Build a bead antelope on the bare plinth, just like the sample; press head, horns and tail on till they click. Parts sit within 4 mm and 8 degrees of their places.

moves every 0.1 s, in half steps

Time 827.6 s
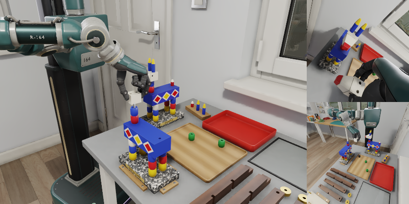C524 R480568416500600500585500553030t515526624i524570625m506571625r490543556l478541551e383514380

R507432411500486500500e503492501
R508446408500486500500e513496499
R506466422500488500500e514498498
R505484445498492501500
R503496472498496501500
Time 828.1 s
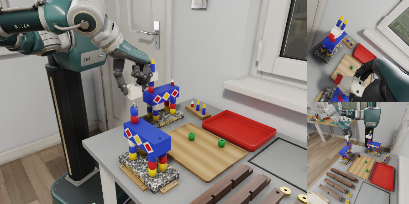C524 R482554394501600500577499563030t515526624i524570625m506571625r490543556l478541551e385513380

hold
hold
R499498503
R499500503
R500510500498502501500
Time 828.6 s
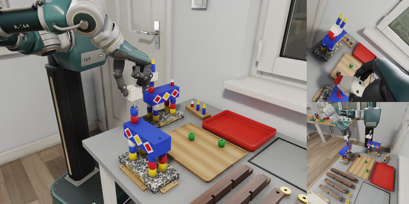C524 R482555392500600500577500564030t515526624i524570625m506571625r490543556l478541551e385513380

R502520499498504501500
R503522501500504500500
R501520502
R499520503
R499520503
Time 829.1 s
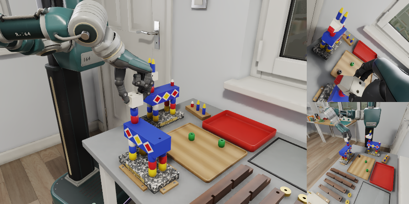C524 R483560392500600500578500562030t515526624i524570625m506571625r490543556l478541551e385514380

R499522503
R499522503
R499520503
hold
R498514501
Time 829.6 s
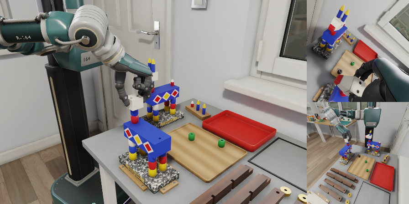C524 R483561392501600500578499562030t515526624i524570625m506571625r490543556l478541551e385515380

hold
R499504503
R499496503
R499492503
R497488503
R497488503
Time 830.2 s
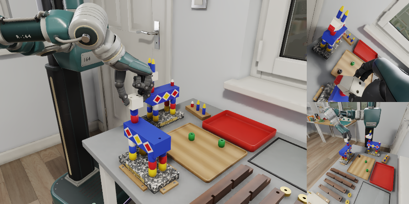C524 R482560392500600500578500562030t515526624i524570625m506571625r490543556l478541551e385515380

hold
hold
hold
R499498507
R499500507500502500500t503528490i498485496m500487495
R499502507t501510498i499495499m500495499
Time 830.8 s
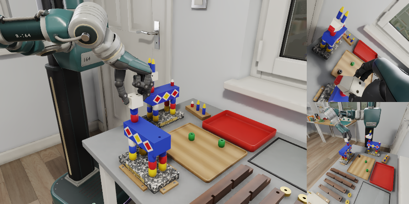C524 R482560392500600500579500561030t515525624i524570625m506571625r490543556l478541551e385515380

R500504504t500499500i500501500m500501500
Rt500499500i500501500
Rt500499500i500502500m500502500
Rt500499500i500502500m500502500
Rt501496500i500504500m500504500
hold
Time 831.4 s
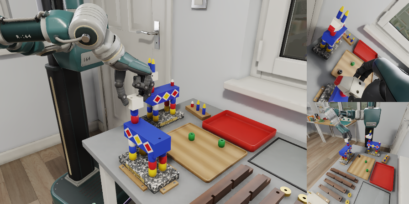C524 R482561392500600500579500561038t515522624i524574625m506575625r490543556l478541551e385515380

R499496503t500496500i500501500m500501500r500499502l500499502
R499478503i500499500m500499500r500498506l500499503e499488503
R500456504t499503500i500498500m500498500r500497510l501498508
R509450516499498498500t500509500i500493500m500493500
R519458531500494500500t500505500i500495500m501495500
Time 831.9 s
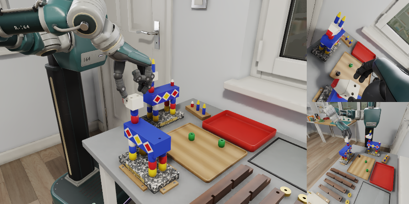C524 R483554393501600500579499562036t515522624i524573625m506573625r490540565l479539558e385512380

R538484553500492500500t501509499i499496500m500495499r500501500l500500501
R553508572500490500500t500499500i500499500m500499500r500501500e557482500
R561528584500488500500t500502500i500496500m500496500e569484501
R563532588500488500500t499501501r500500501e574488503
R562538586500490500500i500496500m500496500e577494504
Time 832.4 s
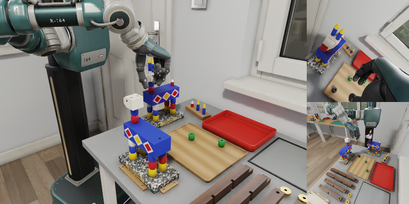C524 R496556410500600500573500569025t515527624i524567625m506567625r490541566l479539559e400508381

R562538586500490500500t500507498i500496499m500497499r500500499e581496509
R561538584499490498500t502522493i499489497m500490496r500500497l500500498e583500512
R561540584499488498500t500504499i500499500m500499500r500499500l501500500e587504517
R561538584499488498500t501508498i499497499m500497499r500500499l500500499e587504521
R562538586500488500500t499488504i501506502m500505503r500500502l500500501e590508527
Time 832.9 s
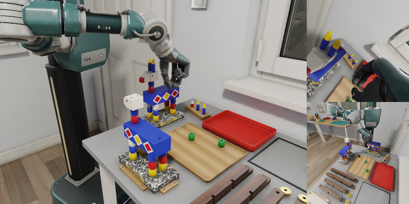C524 R510565429500600499566500575006t516540621i523560624m506561623r490540565l479539559e423507384

R562538586502490499500r500500501e589514531
R562538586502490499500e587516537
R561538584499490498500i500501500m500501500
R561538584499490498500
R561540584500488500500
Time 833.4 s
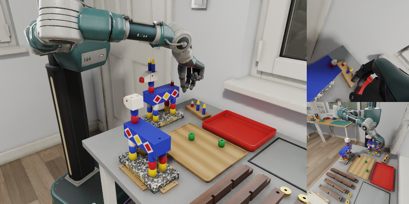C524 R528576452500600499558501581020t515530625i524564625m506564625r490540566l479539559e445511395

R558544583500488500500e581536557
R556554578499490498500e573538559
R549560568501490497500e565548556
R533558548502492499500e545548541
R519548527500494500500
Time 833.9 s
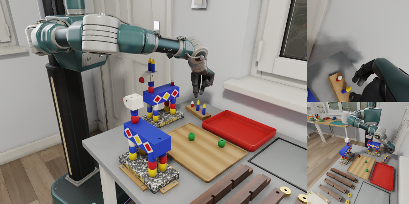C524 R541590469499600500550500586020t515530625i524564625m506564625r490540566l479539559e463522408

R505530511
hold
hold
hold
hold
hold
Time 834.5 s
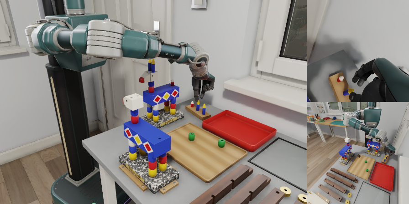C524 R542594470500600500549501587020t515530625i524564625m506564625r490540566l479539559e464524410

R499510498501500497500
R498522496
R498530496
R499530498t500504500i500498500m500497500
R499528503t500506500i500496500m500495500
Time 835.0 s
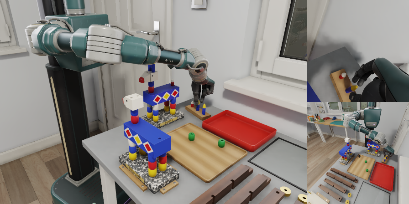C524 R542599469501600500549499587019t515530625i524564625m506564625r490540566l479539559e464528409

R499524503t500506500
R499514503t500505500i500496500m500495500
Rt500505500i500496500m500495500
Rt500505500i500496500m500495500
Rt500500499i500495500m500501500
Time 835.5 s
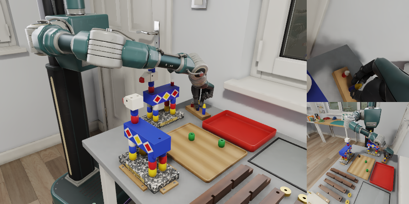C524 R542602469501600500549499587007t515536625i524558625m506557626r490540566l479539559e464530409

Rt500506498i500499500m500498499
Rt501511496i499498498m500496497r500500498l500500498
Rm500495498r500500497l501500497
Rt501509498i499497499r500500497
R499496503i499496499r500500497l501501497
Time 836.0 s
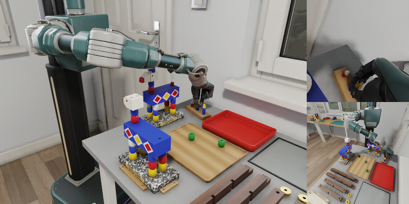C524 R542602469501600500549500587005t515538624i524559625m507558625r490540563l479539557e464530409

R498478501r500500497e500486500
R497454497t500508497m499495498r500500497l500500498e496472495
R486428484500502500500r500500497l500500498e480456481
R472416469500504500500t500509497l500500498e465446468
R459416450500506500500r500501497l500501498
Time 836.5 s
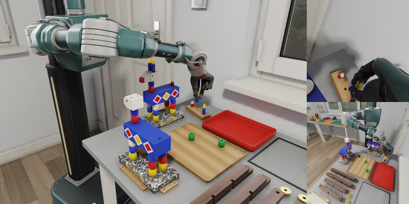C524 R540590466501600500550500586005t515538624i524559625m506557625r490540559l479540553e460521406

R450424439t500509497i499495498m500495498
R446436430499504503500t500510496i499494498m500494497l500501499
R442444428499506503500t500511496r499501499l500501499e429468451
R441448426498506501500e424470454
R439452425500506500500m500495498r500501499e420478455
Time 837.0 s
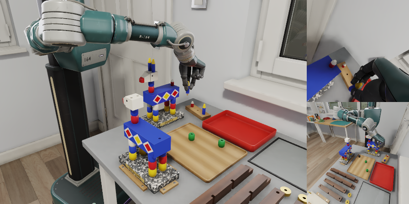C524 R526573448501600500555500584004t515539624i524559625m506556625r490541557l478541551e442511392

R438456423e420488460
R439458420501504502500
R439458420499506503500r500501499
R439458420498506501500e419496473
R438458423498506501500e420492480
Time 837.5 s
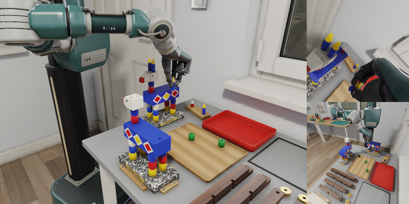C524 R510562428501600500559499581004t515539624i524559625m506557625r490542556l478542551e421509383

R438458423e422498483
R437458421499506503500e425504486
R439458420e429506489
R439458420500506500500e433504493
R440458422500506500500e437506496
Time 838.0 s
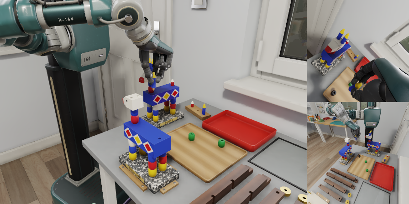C524 R494552407501600500562500578004t515539624i524559625m506557625r490543556l478542551e401509380

R440462422498506501500e440506499
R442470428499504503500e452508500
R454492444499504503500e462512500
R471508465e475514498
R486512484e488508499
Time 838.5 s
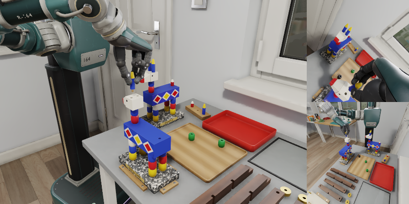C524 R481547391500600500566500575004t515539624i524559625m506557625r490543556l478542551e389512380

hold
hold
hold
R498504501503500497500
R497512499504500494500
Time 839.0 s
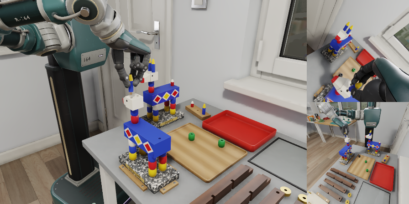C524 R481548390500600500565499576004t515539624i524559625m506557625r490543556l478542551e389512380

R497516499
R499512503501500497500
R500508504
hold
hold
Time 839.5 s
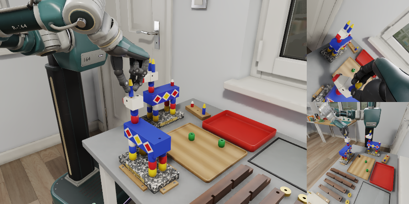C524 R481551390503600502565497576004t515539624i524559625m506557625r490543556l478542551e387514380

hold
R499500503
R499502503503500501500t500507497i499495498m500496498
R499504503t500502499i500498499m500499499
R501506502t500499500i500501500m500501500
Rt500499500i500502500m500502500
Rt500499500i500502500m500502500
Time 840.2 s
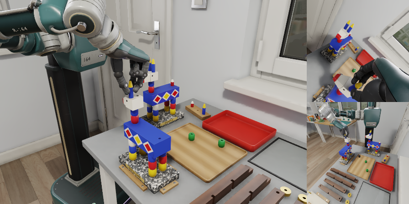C524 R481552389502600503565496575007t515537624i524560625m506558625r490543556l478542551e387515379

Rt500498500i500502500m500503500
R500496504496500502500t500494500i500506500m500506500r500499502l500499501
R502482508487500510500t500494500r500497503l501498503
R504466514478502519500t500495500i499502500r500498506l501498505
R507456515473502523500r500499504l500499504
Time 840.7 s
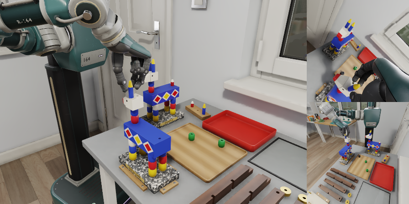C524 R481549390496600496566506575020t515531624i524566625m506564625r490540559l479540554e390511380

R506460513473502523500
R503474507483500515500r500501504l500500502
R500490504
Rl501500502
Rr500500502
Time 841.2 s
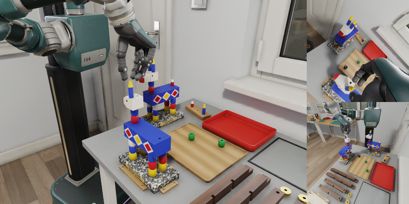C524 R481544391485597483565522573020t515530624i523565625m506564625r490541565l478539557e396505381

Rl500500502
hold
R501500506l500500501e501494502
hold
R500500504
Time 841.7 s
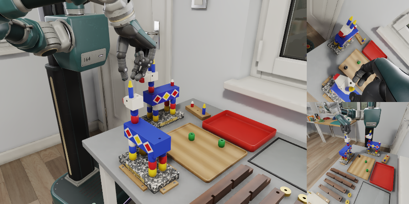C524 R481544391485597483565522573020t515530624i523565625m506564625r490541566l478539560e396504382

hold
hold
R510502513
R519504522
R516512519
R507520510
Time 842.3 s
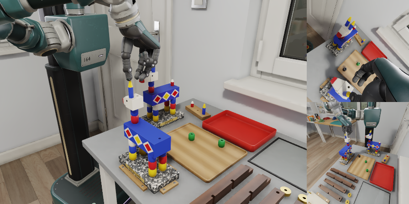C524 R484545394485597483564522573020t515530624i523565625m506564625r490541566l479539560e398504382

R499524503
R496526502
R498526501
R500522500
R500508500
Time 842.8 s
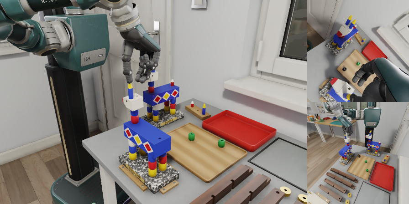C524 R484547394486597482565523573023t513527624i523565625m506564625r490541566l479539560e399505381

R497496499t503504500
R491490495505500497500
R484492490508500494500t502504500
R478504486514500487500e460520494
R477518484518500483500i500498500m500498500
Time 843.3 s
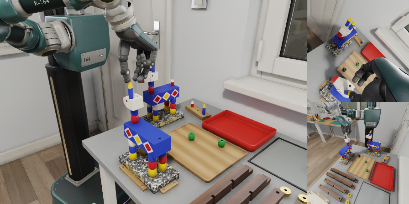C524 R482546392489599488565516574019t516531624i523565625m506564625r490541566l479539560e395507381

R483532488518500483500t499501500i500499500m500499500
R491538495517500485500t500505498i500498499m500497499r500500498l500500499
R498526501511500490500t500509498i500497499m500496499r500500497l501500497
Rt500498500i500501500m500501500r500499500l501500500
Rt500499500i500500501m500501500r500500501
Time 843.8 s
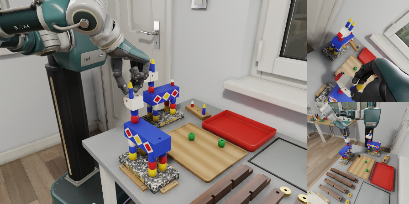C524 R480553390500600500566500575010t516536623i523562624m506561624r491540564l479539558e388514380

Rt500503499i500499500m500499499r499500499l500500499
Rt500508498i500496499m500496499r500500497
Rr500500497l500500497
Rt500505499r500500497l501500497
R499498503i500499500m500496499r500500497
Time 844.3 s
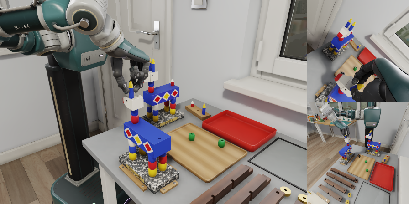C524 R480553390500600500566500575007t516538622i523559624m506561624r490540562l479539556e388514380

R499494503r500500497l501501498
R499488503t500505499i499498500m500495499r500500497l500500498
Rm500495498l500500498
Rm500494498r500501498l500501498
Rt500506498i500498500
Rl500501499
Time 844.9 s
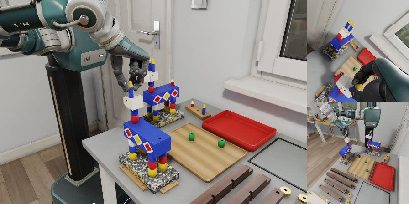C524 R480551390500600500566500575006t516539623i523558624m506560625r491541557l479541552e388514380

Rt500507498m499494498r499501499l500501499
R500500504i500498499
R500502504500498500500t500505498m500495498
R500504504t500502499i500499500m501498499r501500500
R499506503t500499500i500501501m501501500l500499501
Rt500499500i500502500m500502500
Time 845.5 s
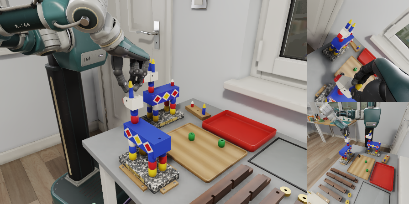C524 R480552390500600500565500576006t516538623i523558625m507560625r491542557l478541551e388514380

Rt500499500i500502500m500502500
Rt500499500
R499496503i500501500
R500474504
R503448505t500498500i500502500m500502500
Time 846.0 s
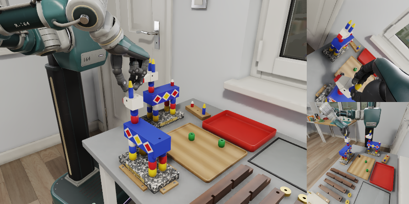C524 R480550390500600500566500576010t516536623i523560625m507563625r491541557l478541552e388514380

R509426514499502498500e511472506
R521420526500504500500t500496500i500503500r499500503l500500502e523464507
R543446551500506500500t499496501i500502501r499499504l500500503e538466507
R561484571t499496501i500502501l500499503e551474505
R571520582500504500500r500499505l501498503e554486503
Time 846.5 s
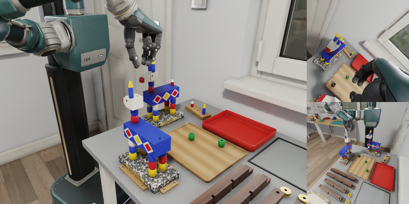C524 R490538401500600500568500573018t515531624i523564626m507564625r490540561l478540555e396506381

R570538580500506500500t500498500l501498503e554492503
R567552579502506499500r500500504l501499503e557498504
R567558577501506497500t500499500r500500502e560500505
R566562575499506498500r500500502e565504507
R565562574499506498500l500501501e569502512
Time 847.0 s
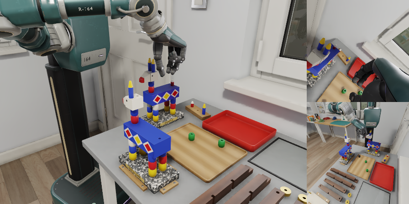C524 R508551420500600500572500570020t515529624i523564626m507564625r490540566l479538559e412504383

R565566574500506500500
R565566574502506499500
R564568572501506497500
R562566573499506498500e577508528
R562566573499506498500e580506536
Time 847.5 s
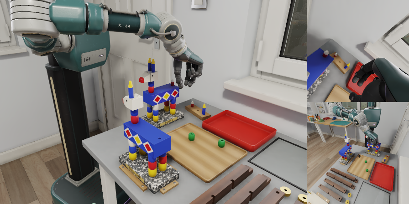C524 R524568437499600500575500566020t515529624i523564626m507564625r490540566l479539559e432506388

R564564572499506498500e583512541
R564566572502506499500e583520546
R564566572502508499500e583526550
R562566573499508498500e581528555
R559564570499506498500e575530558
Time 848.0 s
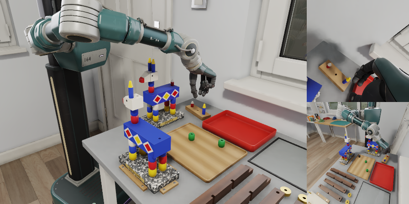C524 R540585455500600500579500562020t515529624i523564626m507564625r490540566l479539559e453510401

R547558553499504498500
R531546534499504498500
R514526516
R503508507
R501500502
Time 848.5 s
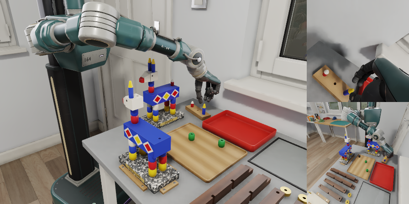C524 R546593461500600500580500560020t515529624i523564626m507564625r490540566l479539559e461515408

hold
R501502502
R500512500
R499524498
R499532498
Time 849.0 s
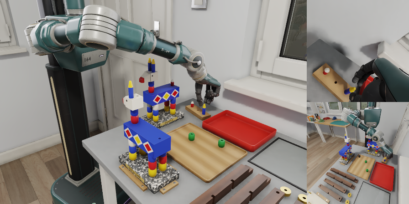C524 R546596461500600500580500560020t515529624i523564626m507564625r490540566l479539559e462516408

R500532500t500502500i500497500m500497500
R499532503t500504500i500495500m500495500
R499528503i500494500m500495500
R499518503t500504500i500494500m500495500e504506505
Rt500503500i500494500m500495500e502498504
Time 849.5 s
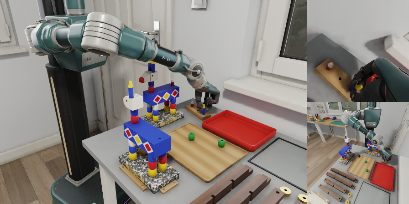C524 R546603461500600500580500560009t515534624i523557626m507558625r490540566l479539559e463520409

Rt500503500i500494500m500495500
Rt500501500i500498500m500499500
Rt500506498i500498498m499498498r500500499
Rt501510497i499497498m499497498r500500497l500500497
Rt501512496i499495497m499495497l501500497
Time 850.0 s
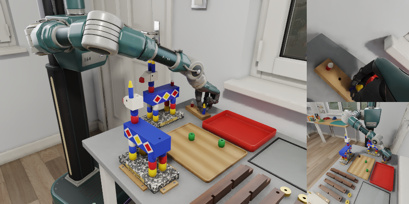C524 R546602461500600500580500560005t515536624i524554625m506557625r490540564l479539558e463520409

Rt501510497i499495498r500500497
Rm500494497r500500497l501501498
Rr500500497l500500498
R498498501r500500497l500500498
Rr500500497l500500498
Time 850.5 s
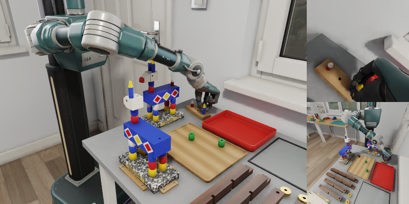C524 R546602461500600500580500560004t515536624i524553625m506556625r490540560l479540554e463520409

hold
Rr500501498l500501498
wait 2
R498480501500502500500r499501499l500501499
R494458496500506500500
R477436480500516500500e471450480
